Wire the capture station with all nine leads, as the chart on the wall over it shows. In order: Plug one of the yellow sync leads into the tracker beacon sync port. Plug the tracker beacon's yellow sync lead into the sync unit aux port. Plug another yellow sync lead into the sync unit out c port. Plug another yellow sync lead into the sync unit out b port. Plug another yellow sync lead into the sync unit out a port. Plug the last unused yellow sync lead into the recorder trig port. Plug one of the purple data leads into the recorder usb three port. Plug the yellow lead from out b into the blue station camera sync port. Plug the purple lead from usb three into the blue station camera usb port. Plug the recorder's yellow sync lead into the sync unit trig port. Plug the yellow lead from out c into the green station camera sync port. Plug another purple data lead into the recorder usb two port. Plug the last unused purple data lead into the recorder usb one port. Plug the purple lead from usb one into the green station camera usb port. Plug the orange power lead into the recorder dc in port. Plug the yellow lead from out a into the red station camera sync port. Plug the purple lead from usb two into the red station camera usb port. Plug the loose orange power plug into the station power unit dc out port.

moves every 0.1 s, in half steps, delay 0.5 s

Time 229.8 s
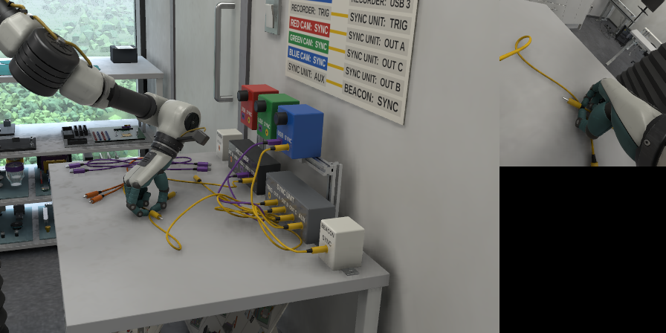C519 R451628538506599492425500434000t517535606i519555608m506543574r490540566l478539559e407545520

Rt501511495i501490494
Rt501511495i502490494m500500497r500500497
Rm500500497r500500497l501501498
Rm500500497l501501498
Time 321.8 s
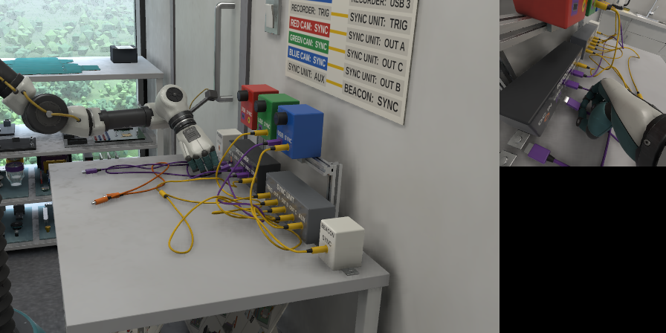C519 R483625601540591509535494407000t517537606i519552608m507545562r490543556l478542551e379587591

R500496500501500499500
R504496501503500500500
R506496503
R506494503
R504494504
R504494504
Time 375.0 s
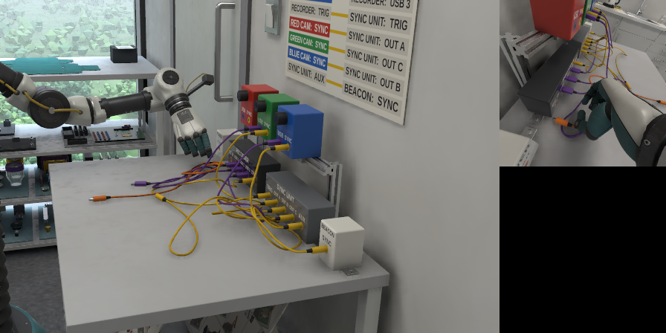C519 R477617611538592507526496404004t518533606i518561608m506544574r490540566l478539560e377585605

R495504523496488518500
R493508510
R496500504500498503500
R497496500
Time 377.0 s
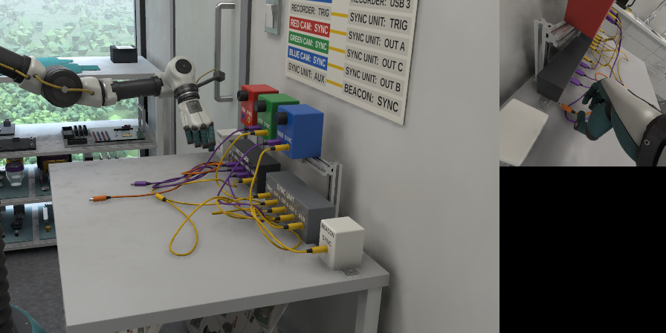C519 R476616619517598506535500406006t518531606i518562608m506544574r490540566l478539560e383574611

R497508500
R497504500
R496502499
hold
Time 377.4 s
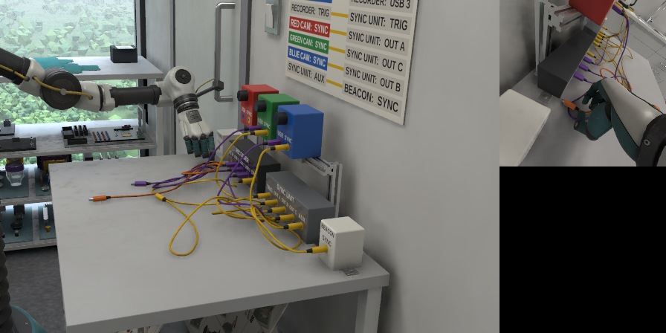C519 R476622619518598506536499407006t518531606i518562608m506544574r490540566l478539560e382575611

hold
R497496500
hold
hold
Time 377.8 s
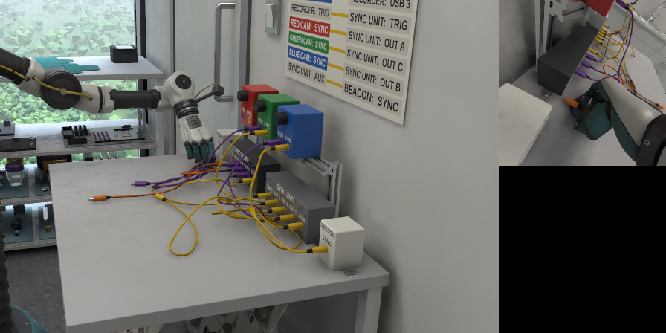C519 R476625619518598506536499407006t518531606i518562608m506544574r490540566l478539560e382575611

R497498500
hold
R497500500
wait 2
R496496502
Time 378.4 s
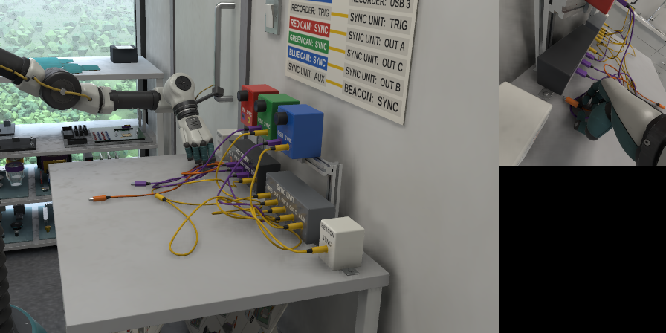C519 R476626619518598506536499407006t518531606i518562608m506544574r490540566l478539560e382575611

hold
hold
hold
Rt499505500i500495500
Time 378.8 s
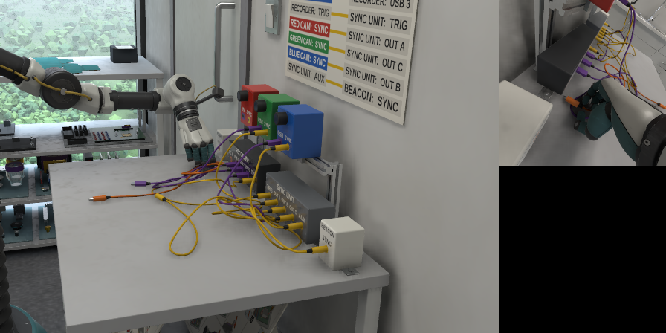C519 R476626619518598506536499407006t518531606i518562608m506544574r490540566l478539560e382575611

hold
R497496500i501495500
Rt500502500i500495500
Ri500495500
Rt500501500i500495500
Rt500498500i500499499
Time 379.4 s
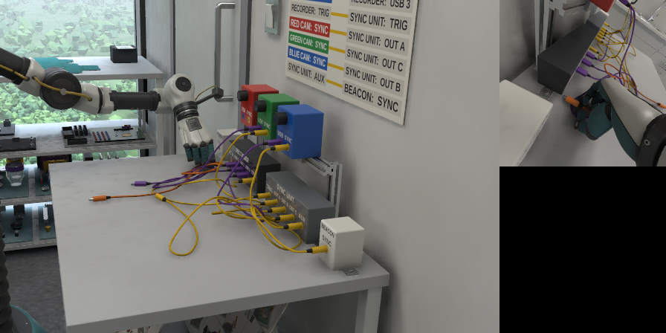C519 R476627619518598506536499407003t517533606i518560608m506544574r490540566l478539560e382575611

Rt501503498i501496497m500500499r500500499l501500499
Rt501505498i501494497m500500497r500500497l501500497
Rt501505498i501495498
Rm500500497r500500497l501501497
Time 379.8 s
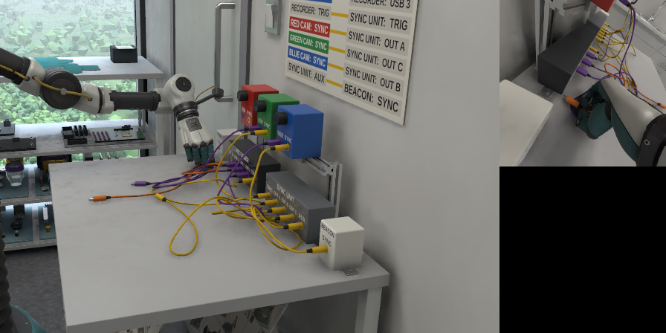C519 R476627619518598506536499407000t517536606i519554609m507543574r490540566l478539560e382575611

Rt501505498i501495498m500500497r500500497l501501497
Rm500500497
R497492500t501506497i501495497m500500497r500500497l500500498
R497488500i501494497m500500497l500500498
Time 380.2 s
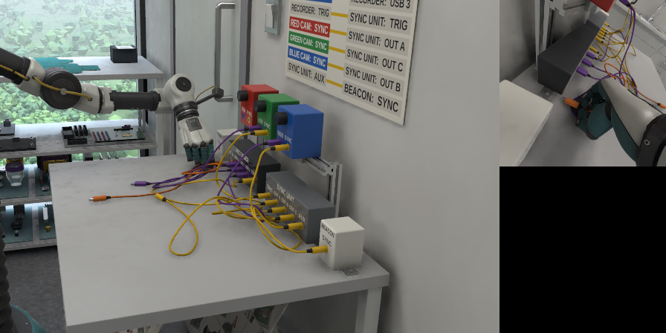C519 R476627619518598506536499407000t518536606i519552608m507544572r490540564l479539557e382575611

R497482500t501507497m500500497r500501497l500500498
R496480499m500500497l500501498
R496478499i501494496m500500497r500501498
R496478499t501507497m500501498r500501498l500501499
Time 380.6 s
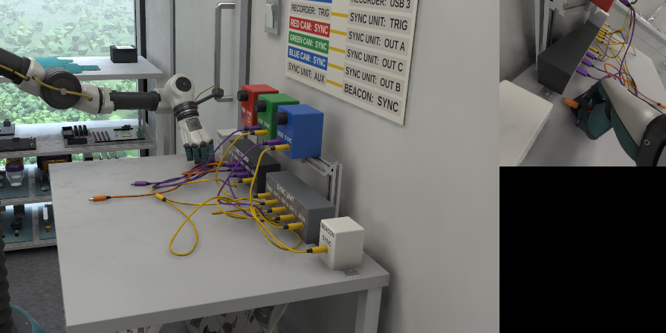C519 R476627619518598506536499407000t518536606i519552608m507544569r490540561l479540555e382575611

R497482500l500501499
Rm500501499r499501499
Rt500505497i501495497r499502499
hold
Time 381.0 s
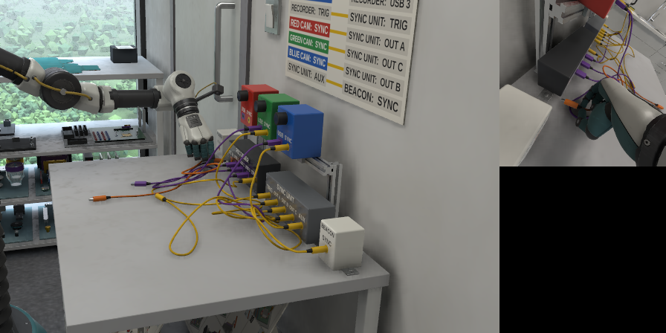C519 R476623619518598506536499407000t518537606i519552608m507544564r490541557l479541552e382575611

hold
R489492497t501507497i501494496
R483490492501500499500
R484500476503502489500
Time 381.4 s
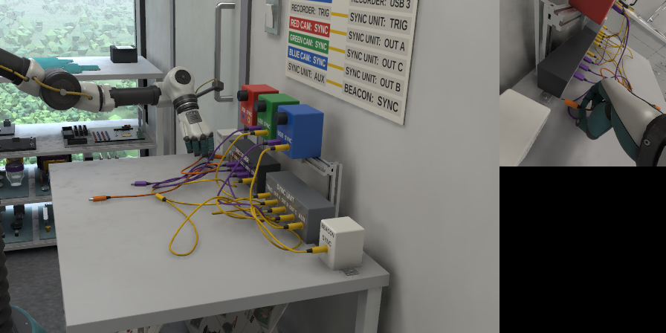C519 R476622619518598506536499407000t518537606i519552608m507545563r490542556l478542551e382575611

R493510461504502476500
R497520451505502469500
R500518453508502469500
R505510472505502480500
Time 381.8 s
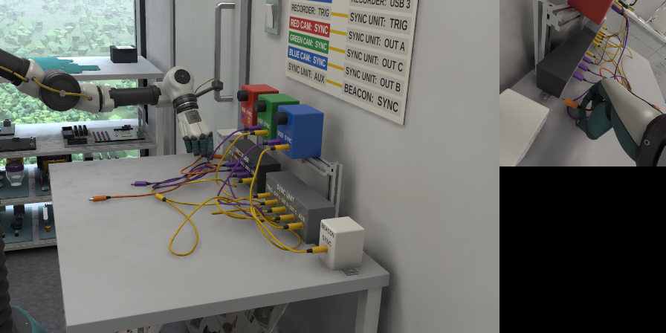C519 R474621618518598507536500407000t518537606i519552608m507545563r490543556l478542551e381578610

R508500491
R507494504
hold
hold
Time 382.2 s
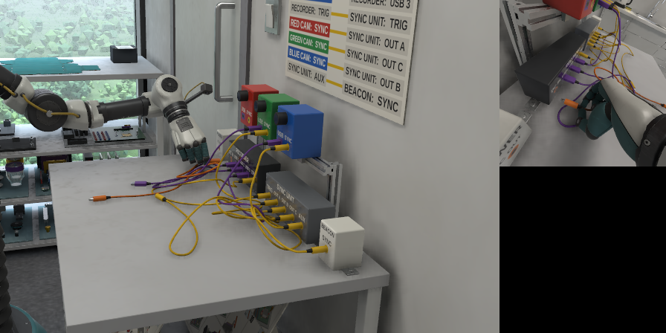C519 R474624611533594509535497406000t518537606i519552608m507545563r490543556l478542551e375587604

hold
R502488504500500497500
R506482508501500496500
R509482508
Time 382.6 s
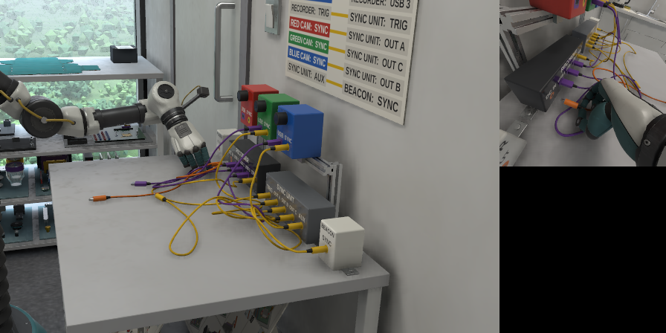C519 R476625609538592510534496406000t518537606i519552608m507545563r490543556l478542551e373591601

R507490504
hold
hold
hold
R500496503500498500500
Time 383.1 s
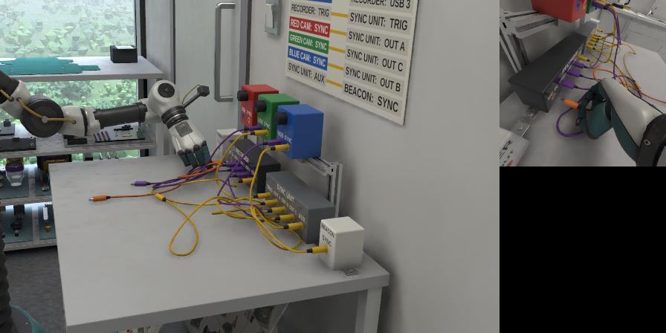C519 R477623610540591511534496406000t518537606i519552608m507545563r490543556l478542551e374590602

R502496504501498501500
R506496506
R507494504
R506494503
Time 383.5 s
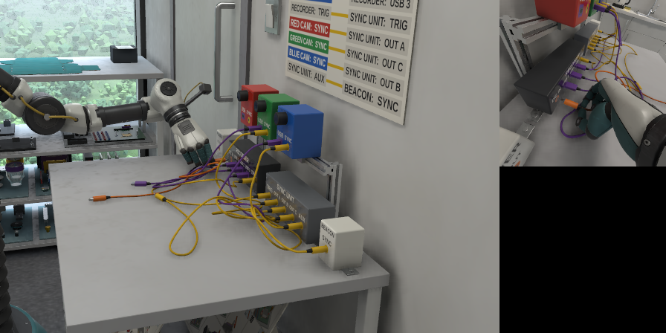C519 R478623610540591511534496406000t518537606i519552608m507545563r490543556l478542551e375589602

R503494503
R502492504
R502490507
R502490507t501508497i502493496
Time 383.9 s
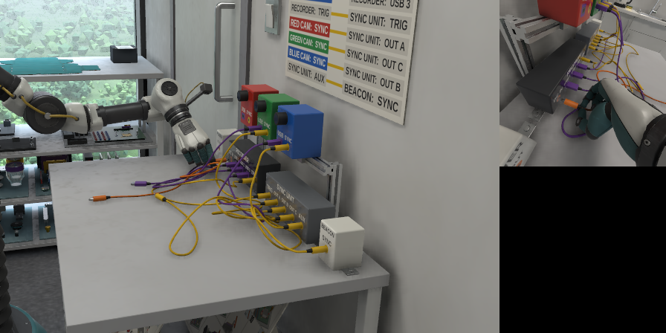C519 R479623611539591512535497406000t518537606i519552608m507545563r490543556l478542551e376587603

R502492507t501509496i502492495
Rt501510495i501490494
R502494504t502512494i499489493
Rt502513493i500488492
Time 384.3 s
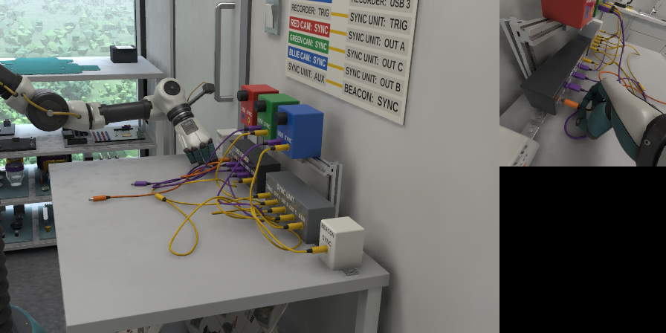C519 R480623611539591512535497406000t517537606i519552608m507545563r490543556l478542551e377586603

Rt503514492i502487491
hold
Rt503512494i503488493
Rt502509496i502491495
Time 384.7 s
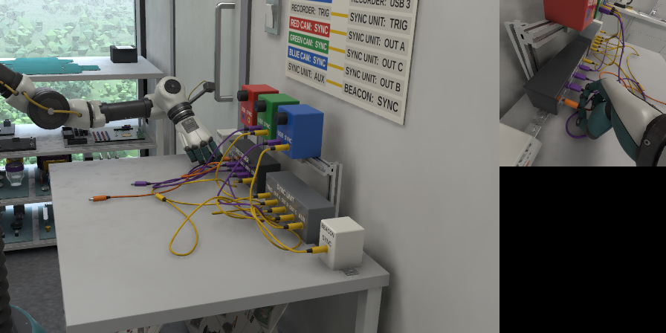C519 R481622612539591511534497406000t517537606i522552608m507545563r490543556l478542551e377586604

Rt502506497i501493496
R501494501t502505498i501495497
R503490500t502504499i501496498
R504488498t502504499m500500501r500500501
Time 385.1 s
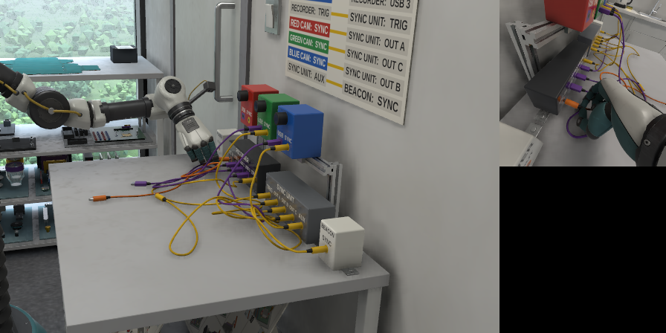C519 R481622612539591512534497406000t517538605i519552607m507545563r490543556l478542551e377586604

R504488498t502503499i501497498m500500502r500499502l501500501
Ri500497498m500499503r500499503l501499502
Rt501502499m500499503r500499503l501499503
Ri500497499m500499503r500499503
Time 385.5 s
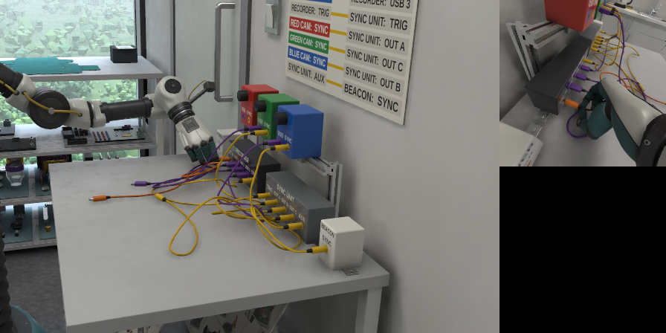C519 R481622612539591512535497406000t516537606i519552608m507545563r490543556l478542551e377585604

Rm500500503l500499502
Rt502502500m500500503r500499502l500499502
Rt502507497i501493496
Rt503516492i503485490
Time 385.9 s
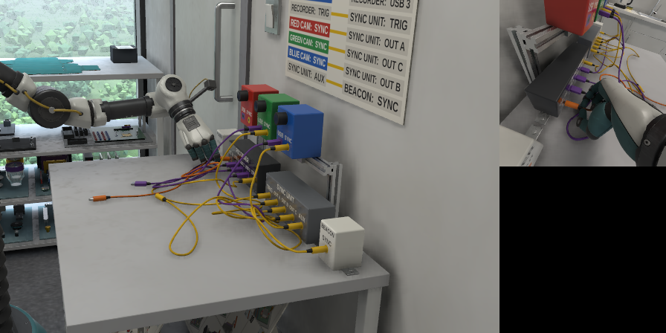C519 R481621612539591512535497406000t516537606i519553608m507544565r490542558l479541552e378585604

R502496504t505524484i505479482m500500498r500501498l501501499
R503498506t506525482i506477480m500500497l501501498
R506500506t506524483r500501497l501501498
R507500507t506523484i506478482m500500497r500501497l500501498
R509500505i505479483l500500498
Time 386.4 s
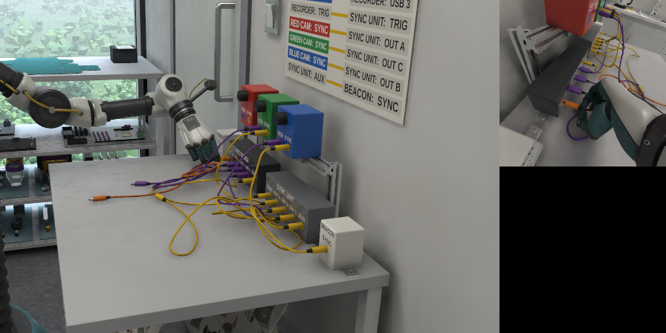C519 R481621612539591512535497406000t516537606i519552608m507544569r490541561l478539556e378585604

Rm500501498r500501498l500501498
hold
R506494506
Rt507523484i505479482m500501499r500500499
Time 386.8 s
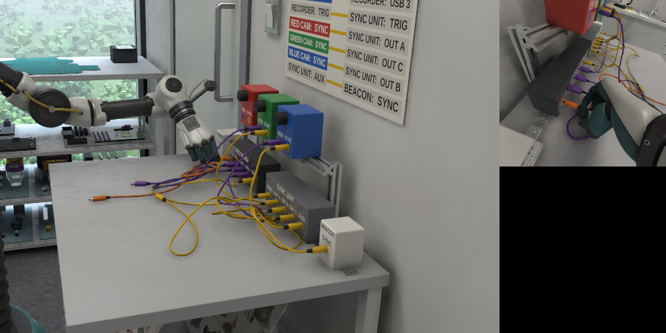C519 R481621612539591511534497406000t515541604i520550606m507544566r490542558l479541553e378584604

hold
Rt507522485i505480483
Rt505513492i503489491m499500502r500499502l501499502
Rt504499500i500504499m499498507r500499503l501499503
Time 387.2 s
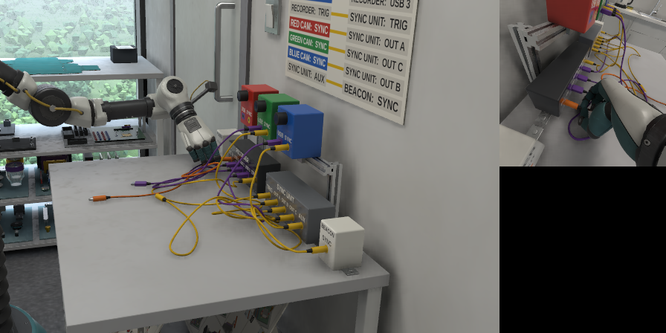C519 R482622612539591511535497406000t515541604i520549607m507545564r490543557l478542551e378584604

Rt503492502i499511501m500499507r500498508l500498505
Rt503491503i498512501r500499505
Rt503493502i498509501m500500502
Rt501498500i499503500m500500502r500500502l500500502
Ri500499500m500500502
R494496500m500500502r500500502
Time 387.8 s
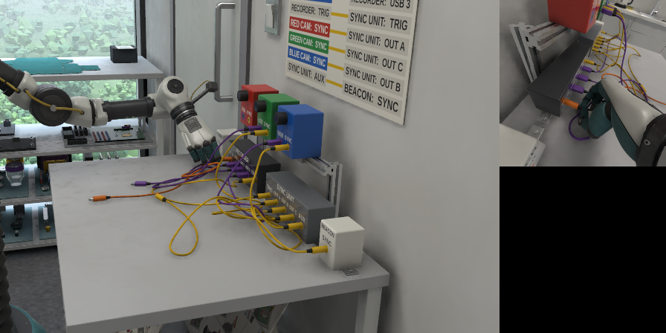C519 R483622612539591512535497406000t515538605i519555607m506544569r490541560l479540554e379584604

R490496499497500500500t499501500m500500502r500500502l501500502
R489494500
R492490503
R497488506m500500501
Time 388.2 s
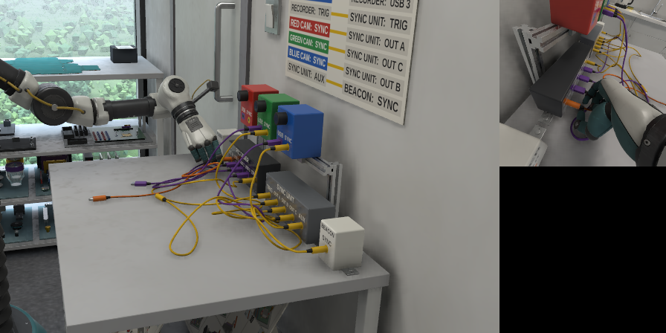C519 R483622613539591512535497406006t518532606i518563608m507544572r490541564l478539558e379583604

hold
hold
hold
Rt500504500i500495500
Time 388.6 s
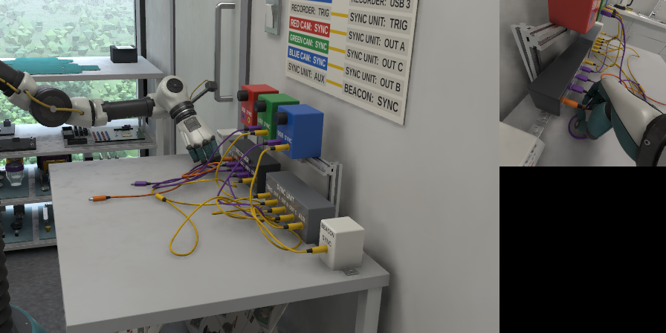C519 R482621613539591511535496406004t517533606i518561608m507544573r490541566l479539559e378584604

hold
Ri500495500
Rt500502500i500495500
Ri500495500
Rt500502500i500500499
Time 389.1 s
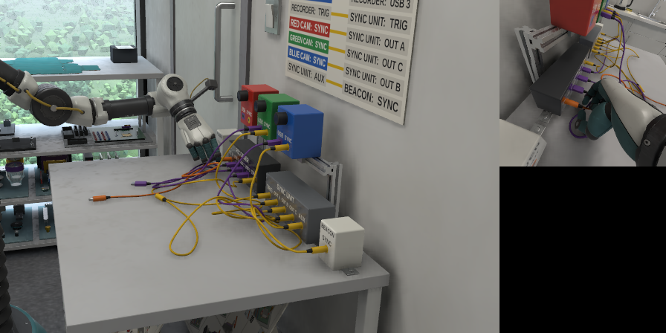C519 R482621613539591511535496406003t517534606i518560608m507544574r490541566l479539560e378584605

Rt500503500i500501499
Rt500504500
Rt500504500
Rt501503497i501496498m500500499r500500499l500500499
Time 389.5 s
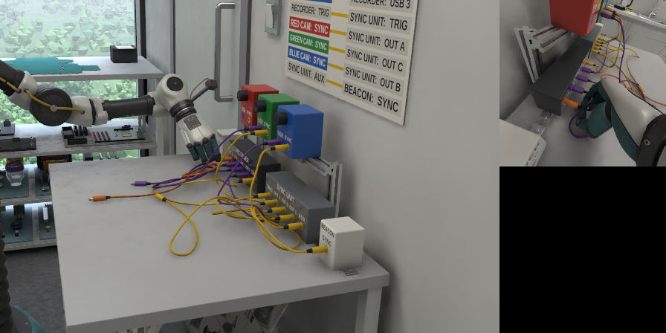C519 R482621613539591511535496406000t517538607i519555609m507544574r490541566l479539560e378584605

Rt502507494i502490495m500500497r500500497l500500497
Rt502512491i503486491
Ri502487492m500500497r500500497l501500497
Rt502514491m500500497r500500497l501501498
Ri502487492m500500497l501501498
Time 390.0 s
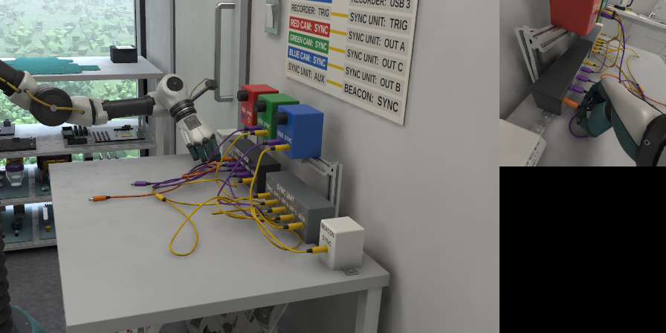C519 R482621613539591511535496406000t517541607i519556608m507544574r490541566l479539559e378584605

Rm500500497r500500497l500500498
Rm500500497l500500498
Rt502513492m500500497r500500497l500500498
Rt502510494i501491495m500500497l500501498
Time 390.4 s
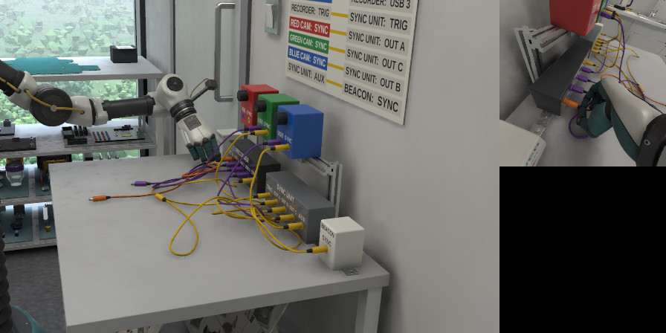C519 R482621613539592510535496406000t517540607i519555608m507544571r490541563l479539556e378584605

Rt501508495i500493496m500500497r499501498
Rt501506496i500494497r499501498l500501499
R501498501t501505497i500495498m500501498l500501499
R503500500t501504497i500497499r500501499
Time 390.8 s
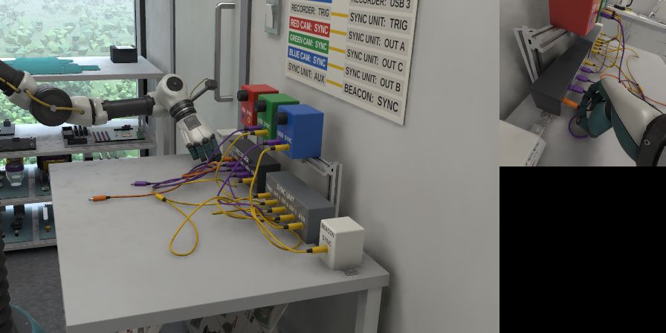C519 R482621613539591510535496406000t518540607i520555608m507544567r491540560l479540553e378584605

R504500501m500501500r500502499
R503500500t500502499m500500501r500501500l500500501
R503500500m500499502r500500501l500499501
R504502498m500499503r500500502l501499502
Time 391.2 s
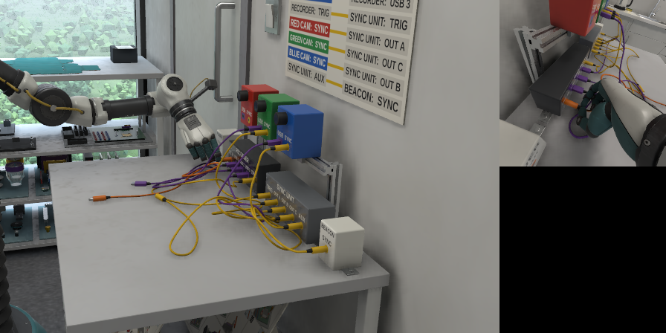C519 R482621613539591511535496406000t517539607i519554607m507544564r490541557l479541552e378584605

R504502498r500500502
Rm500500502
R503502500i500500501r500499501l500500501
Rm500500501
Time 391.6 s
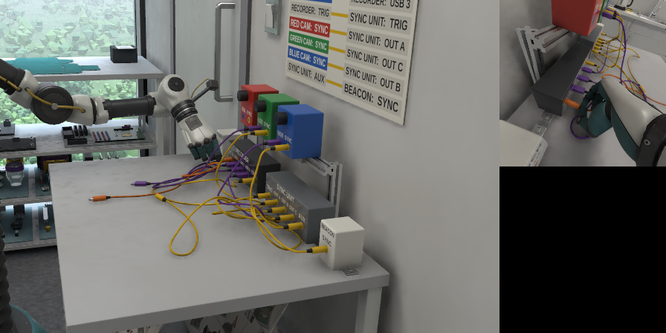C519 R483621613539591511535496406000t517541605i519552606m507545563r490542556l478542551e379583605

Rt501503499m500500501r500500501l500499501
Rr500500501
R503496503t501507497i500496499m500500502r500500501
R504488510t502508496i501496499l501500501
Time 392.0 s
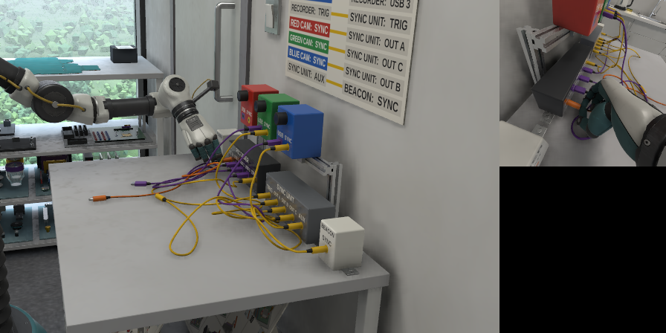C519 R483621613539591510535496406000t517540606i519552605m507544566r490542559l479541553e380582605

R505482515i501495499r500500501
R503482514t502509496i501494498
R496492504t501508496i501493497
R489498495t501509495i501493496
R483500492t501510494i501492495
R484502490t502510494i501491495
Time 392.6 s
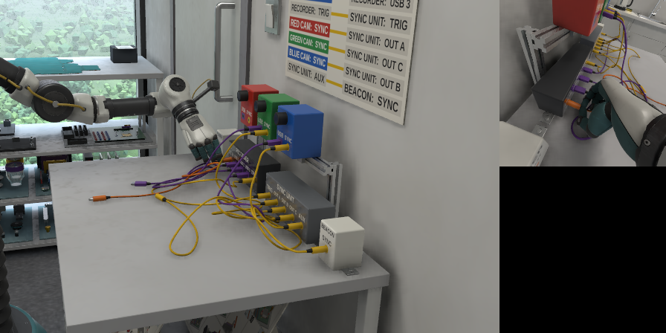C519 R483620614539591510535496406000t517541605i520552606m507544568r490541560l479540555e380581606

R489500495t502511493i501491494m500500499r500500499
R496498499t503511494m500500498r500500498l500500499
R499496501t502505497i501496498m500500497r500500497l500500498
Rt501501499i501500500m500500497
